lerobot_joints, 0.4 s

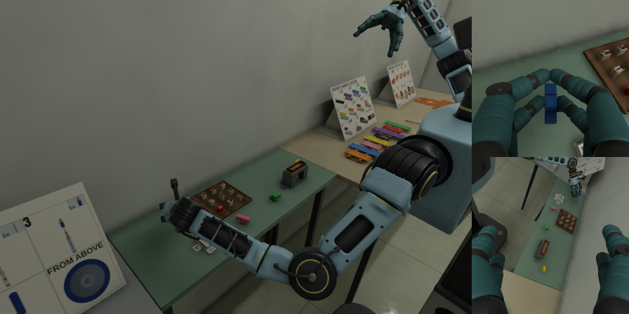R joints 120 50 -70 73 145 -103 17, 417 -173 563, -8 76 -64, 81 43 41, 112, tips 19 -66 131, 19 66 131, -19 66 131, -19 -66 131. L joints 1 46 24 80 78 -58 44, 546 541 103, 80 -20 -57, -24 -97 0, 0, tips 19 6 130, 19 -7 130, -19 -13 131, -19 15 131. Torso joints 751. Base. Camera -94 798 688, 68 -53 -51, -60 -80 2
{"right_j1.pos": 119.9, "right_j2.pos": 49.8, "right_j3.pos": -70.5, "right_j4.pos": 73.5, "right_j5.pos": 145.4, "right_j6.pos": -102.9, "right_j7.pos": 17.2, "right_grip.pos": 100, "right_thumb_x.pos": 18.6, "right_thumb_y.pos": -65.8, "right_thumb_z.pos": 131.2, "right_index_x.pos": 18.6, "right_index_y.pos": 65.7, "right_index_z.pos": 131.2, "right_middle_x.pos": -18.6, "right_middle_y.pos": 65.7, "right_middle_z.pos": 131.2, "right_ring_x.pos": -18.6, "right_ring_y.pos": -65.7, "right_ring_z.pos": 131.2, "left_j1.pos": 1.0, "left_j2.pos": 45.6, "left_j3.pos": 24.2, "left_j4.pos": 79.8, "left_j5.pos": 77.9, "left_j6.pos": -57.9, "left_j7.pos": 43.9, "left_grip.pos": 0, "left_thumb_x.pos": 18.6, "left_thumb_y.pos": 6.1, "left_thumb_z.pos": 130.4, "left_index_x.pos": 18.6, "left_index_y.pos": -7.2, "left_index_z.pos": 130.2, "left_middle_x.pos": -18.6, "left_middle_y.pos": -13.3, "left_middle_z.pos": 131.1, "left_ring_x.pos": -18.6, "left_ring_y.pos": 14.6, "left_ring_z.pos": 131.3, "t1.pos": 751.0, "forward.pos": 0.0, "left.pos": 0.0, "turn_left.pos": 0.0}

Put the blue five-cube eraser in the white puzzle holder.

{"right_j1.pos": 119.8, "right_j2.pos": 49.7, "right_j3.pos": -70.5, "right_j4.pos": 73.3, "right_j5.pos": 145.3, "right_j6.pos": -102.9, "right_j7.pos": 17.1, "right_grip.pos": 100, "right_thumb_x.pos": 18.6, "right_thumb_y.pos": -65.8, "right_thumb_z.pos": 131.2, "right_index_x.pos": 18.6, "right_index_y.pos": 65.7, "right_index_z.pos": 131.2, "right_middle_x.pos": -18.6, "right_middle_y.pos": 65.7, "right_middle_z.pos": 131.2, "right_ring_x.pos": -18.6, "right_ring_y.pos": -65.7, "right_ring_z.pos": 131.2, "left_j1.pos": -23.2, "left_j2.pos": 31.6, "left_j3.pos": 35.7, "left_j4.pos": 112.8, "left_j5.pos": 52.9, "left_j6.pos": -51.1, "left_j7.pos": 75.2, "left_grip.pos": 0, "left_thumb_x.pos": 18.6, "left_thumb_y.pos": 4.6, "left_thumb_z.pos": 129.8, "left_index_x.pos": 18.6, "left_index_y.pos": -3.3, "left_index_z.pos": 128.9, "left_middle_x.pos": -18.6, "left_middle_y.pos": -7.2, "left_middle_z.pos": 129.0, "left_ring_x.pos": -18.6, "left_ring_y.pos": 8.5, "left_ring_z.pos": 129.1, "t1.pos": 751.0, "forward.pos": 0.2, "left.pos": 0.0, "turn_left.pos": 0.0}
